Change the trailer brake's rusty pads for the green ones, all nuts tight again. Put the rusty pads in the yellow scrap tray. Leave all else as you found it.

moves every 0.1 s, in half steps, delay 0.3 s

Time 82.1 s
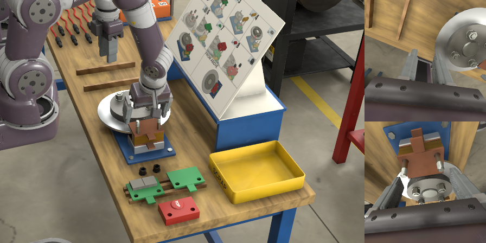C536 R488746582487594532407499464094e469629550 L459728633500600500560500420032e425610623

R498504500
hold
hold
R498498498500500500460
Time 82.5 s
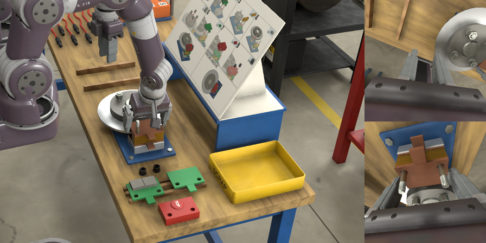C536 R488752582488594532407500464094e470634550 L459728633500600500560500420032e425610623

R498498498500500500460
R498498500500500500490
R498498500500500500490
R498498500500500500490
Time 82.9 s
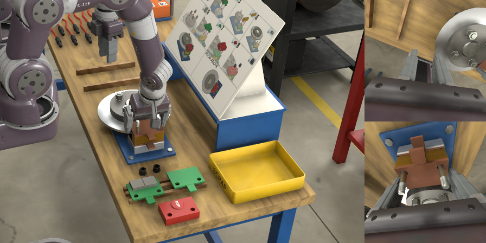C536 R488752582488594532407500464083e470634550 L459728633500600500560500420032e425610623

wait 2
R498486500
R498474500
R498464500
R498456498
R498454498
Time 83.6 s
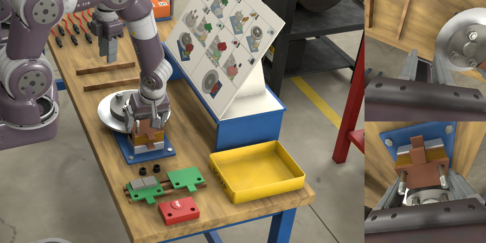C536 R488751582488594532407500464084e470633550 L459728633500600500560500420032e425610623

R498454498
R501454496500504500500
R508458489500512500500
R529468470500530500500
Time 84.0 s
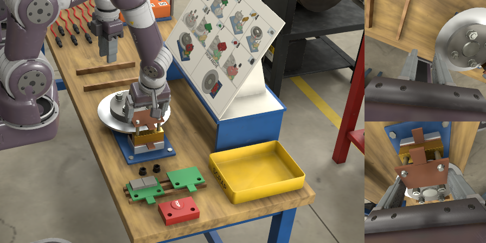C536 R488743582488594532407500464084e467627548 L459728633500600500560500420032e425610623

R552478449500548500500
R566494435500560500500
R575508426500566500500
R579516427498566500500e535512471
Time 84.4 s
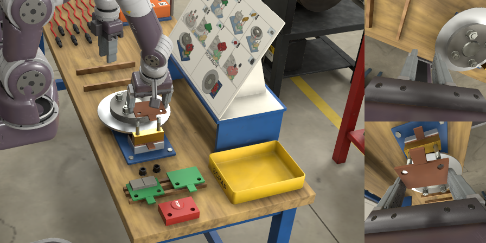C536 R491734579492594534403500475084e463620544 L459728633500600500560500420032e425610623

R583518429498566500500e540514473 Le500500500
R584520433500566500500
R586520438500568500500
R591520442498568500500
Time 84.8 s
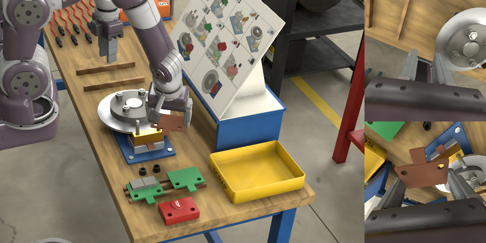C536 R507735564508594534403500523084e468621536 L459728633500600500560500420032e426610623

R594518451498566498500
R591514469498562498500
R583510484500556498500
R561506495500542498500
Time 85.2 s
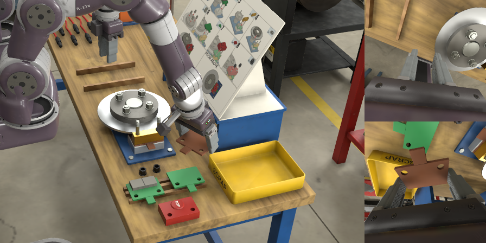C536 R526740550522594526426499567084e478626532 L459728633500600500560500420032e425610623

R536500501500524498500
R516496502500512498500
hold
hold
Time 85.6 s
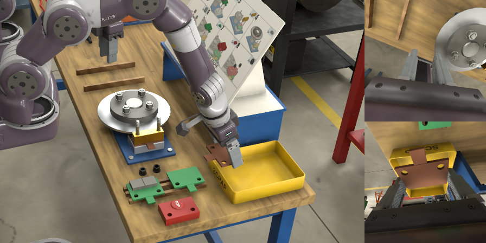C536 R543744545531594515459499591084e489630533 L459728633500600500560500420032e425610623

hold
R509498505498500500500
R525498512
R547498521
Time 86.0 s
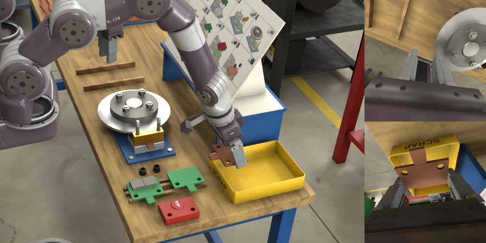C536 R546743546532594513464499593084e490631534 L459728633500600500560500420032e425610623

R568498530
R582504536
R589510539
R584524536
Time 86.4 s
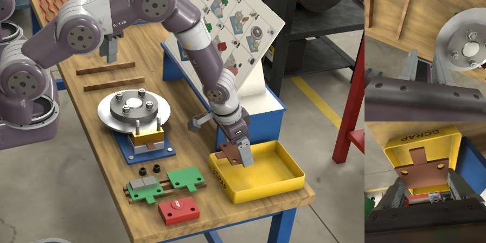C536 R552744548532594512464500593084e493633536 L459728633500600500560500420032e425610623

R574538533
R547550521
R521556511
R505552505
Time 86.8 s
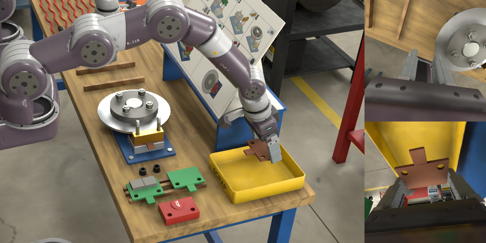C536 R571748556531594512464500593084e500649540 L459728633500600500560500420032e425610623

R498544502
R496530501
R496518501
R498508500
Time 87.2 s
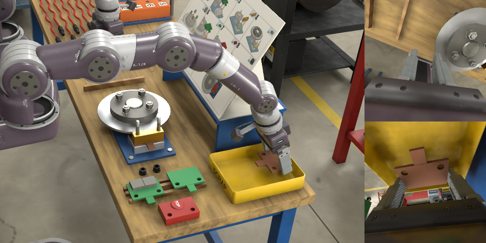C536 R579760559532594512464500593084e504666541 L459728633500600500560500420032e425610623

R498502500500500500510
hold
hold
hold
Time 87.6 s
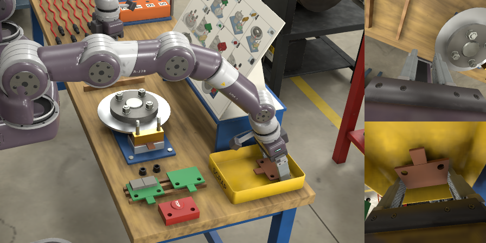C536 R579765559532594513464500593084e504671542 L459728633500600500560500420032e425610623

hold
hold
R498486500 L502504488500504500500
R498470500 L508510473500508500500
R498448500 L517518450500516498500
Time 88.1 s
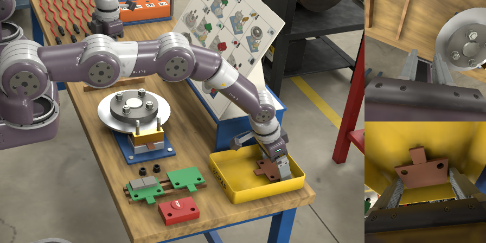C536 R579766559532594513464500593094e504671542 L459728633500600500560500420032e425610623

R490430499498496500500 L524526431498524498500
R465426489492476503500 L528530421498526500500
R434436480483456506500 L527530425498524500500
R417450474479446507500 L520522442498518498500
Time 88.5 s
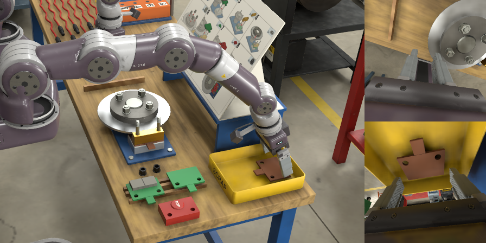C536 R578757559532594512463500593094e504666541 L462731625500600501552500414032e428612620

R407460470479444507500 L511512465498512498500
R403468472481444507500 L504504484
R401472472482444510500
R401474470482444510500
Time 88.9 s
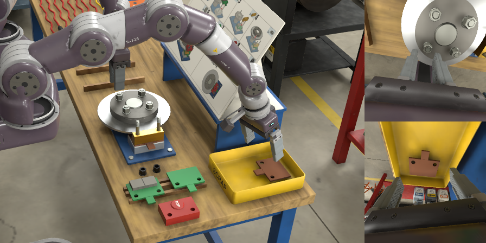C536 R564745554526596510435509575094e499645540 L468737610500600501537501407032e436617611

R402476468484442510500
R402478468486442510500
R399478469486444510500
R399480469486444512500
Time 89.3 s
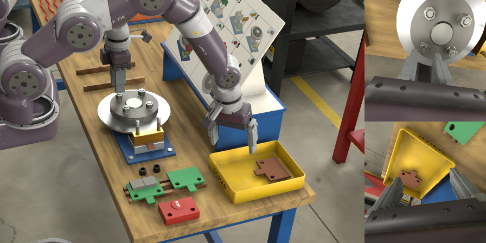C536 R546739549518598507412513545094e490630537 L469738609500600500536500407032e437618610

R401482470488442512500
R409482471492446513500e471464490
R419484474494454511500 Le500500500
R440490481495468507500e480480495
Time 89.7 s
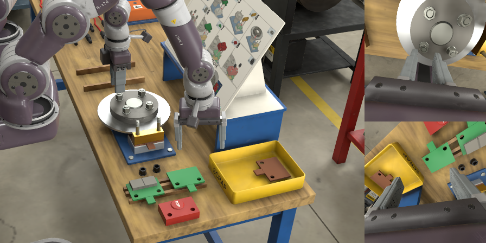C536 R522734541508600503400508497094e481619535 L469738609500600500536500407032e437618610

R461494488497480506500 Le496504499
R482496495497490504500e498494500
R492498499
hold
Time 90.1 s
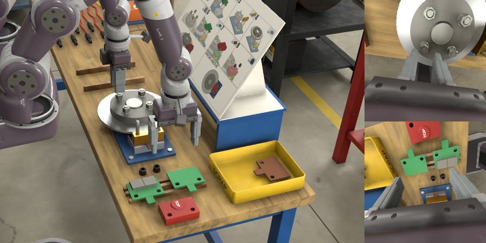C536 R507732537502600501405502468094e475612533 L469738609500600500536500407032e437618610

hold
Re490508499 L500504502500498500500e496510501
L499514504
L501526506500496500500
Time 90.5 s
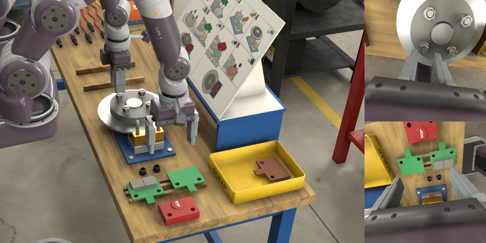C536 R505732536500600500407500464094e474612533 L469738609500600500536500407032e437618610

L501534506500496500500
L501530504
L500520502
L496510501
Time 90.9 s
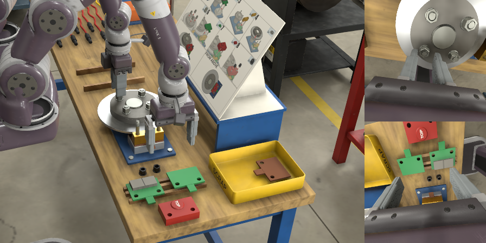C536 R505731536500600500407500464094e473612532 L469742610500600500538500408032e439621610

hold
L498500500
hold
L498498502500500500468
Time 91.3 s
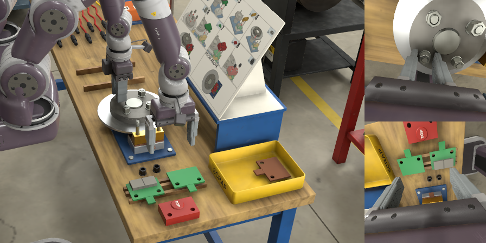C536 R505731536500600500407500464094e473612532 L469746611500600500539500408032e442625611

L498498502
hold
hold
hold
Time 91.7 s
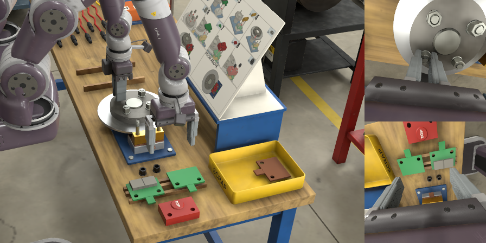C536 R505731536500600500407500464094e473612532 L469747611500600500539500408019e442625611

hold
L498498500500454500500
L498498500500410500500
L498498500500396500500
L498498500500396500500
L498498500500396500500
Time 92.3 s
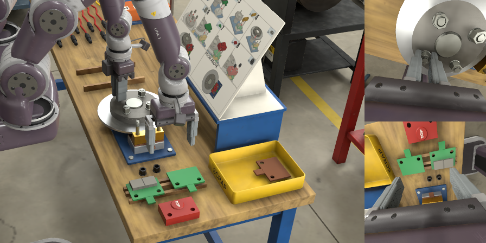C536 R505731536500600500407500464094e473612532 L469747611500600500560500420019e442625611

L498498500502396500500
L498498500502396500500
L498498500500396500500
L498498500500396500500
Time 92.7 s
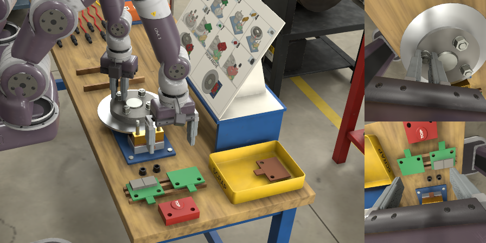C536 R505731536500600500407500464094e473612532 L469746611500600500599500487019e442625611

L498498500500396500500
L498498500500396500500
L498498500500394500500
L498498500502394500500
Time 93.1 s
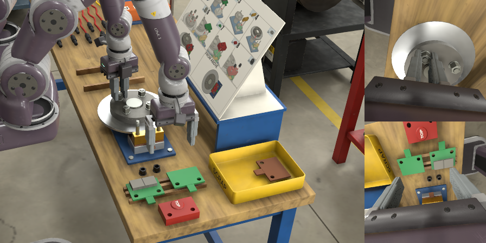C536 R505731536500600500407500464094e473612532 L469746611500600500578500562019e442625611

L498498500502396500500
L498498500500398500500
L498498500500396498500
L498498500500394498500
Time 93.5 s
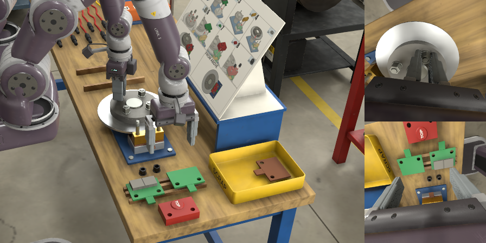C536 R505731536500600500407500464094e473612532 L469746611500600500518500598019e442625611

L498498500500394500500
L498498500500396500500
L498498500500396500500
L498498500500396500500
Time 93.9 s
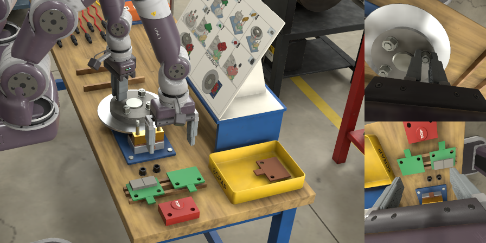C536 R505731536500600500407500464094e473612532 L469746611500600500434500575019e442625611

L498498500502396500500
L498498500502394500500
L498498500500394500500
L498498500500398500500
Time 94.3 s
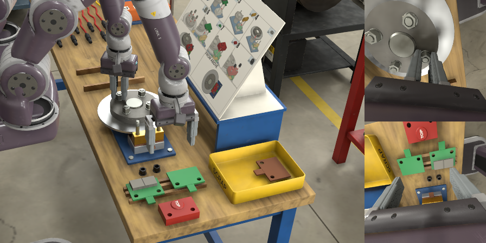C536 R505731536500600500407500464094e473612532 L469746611500600500400500505019e442625611

L498498500500396500500
L498498500502394500500
L498498500502404500514
L498498500500442498500
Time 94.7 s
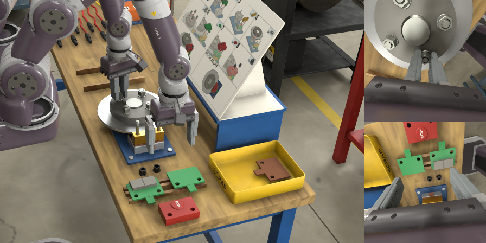C536 R505731536500600500407500464094e473612532 L469746611500600500427499431019e441625611

L498500500500490498500
L498500500500546500500
L498498500500590500500
L498498502500608500500
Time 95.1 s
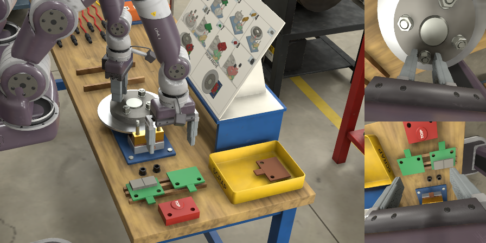C536 R505731536500600500407500464094e473612532 L469746611500600500475500403033e441625611

L498498502500608500500
L498498500500608500500
L498498500500608500500
L498500500500610500500
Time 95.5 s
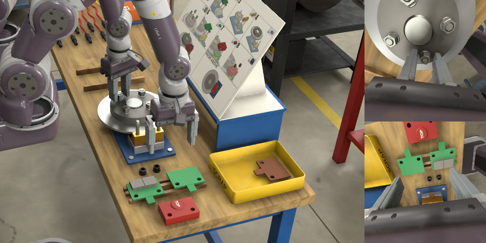C536 R505731536500600500407500464094e473612532 L469746611500600500420500440033e441625610

L498500502500608500500
L498498502500606502500
L498498500500608502500
L498498500500608500500
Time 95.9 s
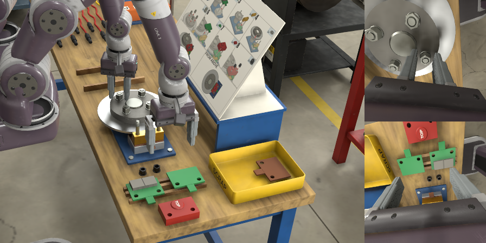C536 R505731536500600500407500464094e473612532 L470746610500600500402500519033e441625610

L496498501500608500500
L496498501500608500500
L498500500498608500500
L498500500500608500500
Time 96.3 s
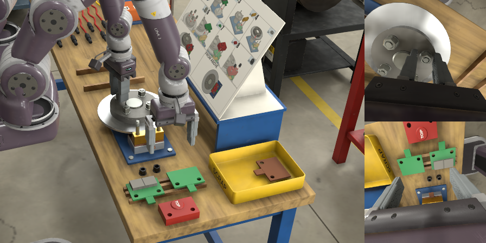C536 R505731536500600500407500464094e473612532 L470746611500600500448500585033e441625610

L498498502500608500500
L498498500500608500500
L498498500500608500500
L498498502500608500500
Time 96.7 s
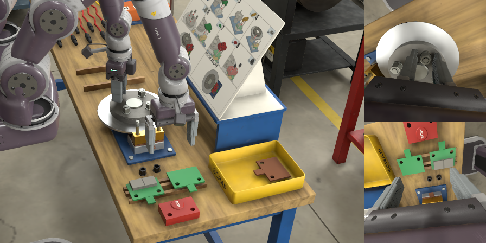C536 R505731536500600500407500464094e473612532 L469746611500600500529500596033e441625610

L498498502500608500500
L498500500500608500500
L498500500500606500500
L498498500500608500500
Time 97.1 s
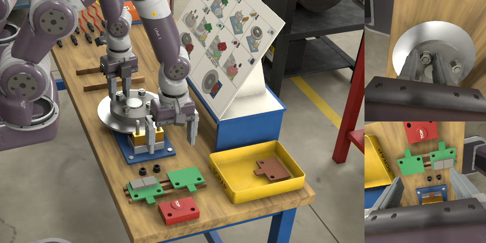C536 R505731536500600500407500464094e473612532 L469746611500600500585500552033e441625611

L498498502500604500500
L498498502500582500500
L498498500500556500468
L498498500500530500500
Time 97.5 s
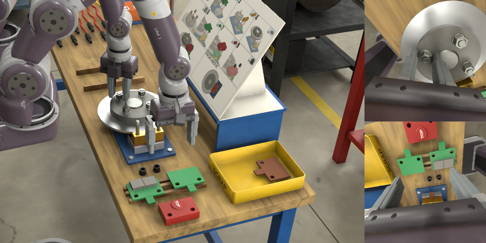C536 R505731536500600500407500464094e473612532 L469746610500600500593500462033e441625610

L498498502500512500500
hold
hold
hold
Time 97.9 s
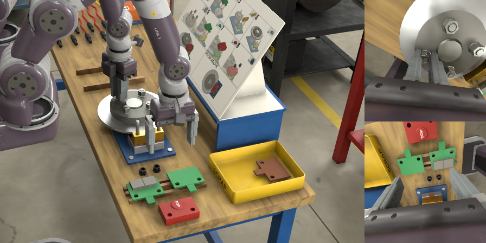C536 R505731536500600500407500464094e473612532 L469746611499600500573501431019e441625610

hold
L500498500500456498500
L500498500500410498500
L500498500500396498500
L498498502500396500500
L498498502500396500500
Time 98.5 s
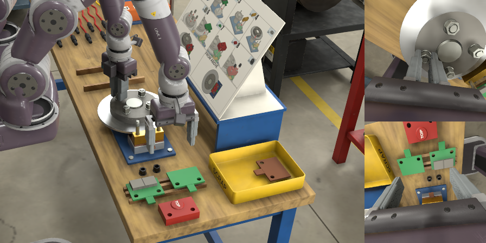C536 R505731536500600500407500464094e473612532 L469746611500600500581500441019e441625610

L498498502500394500500
L498498502500396500500
L498498502500396500500
L498498502500396500500
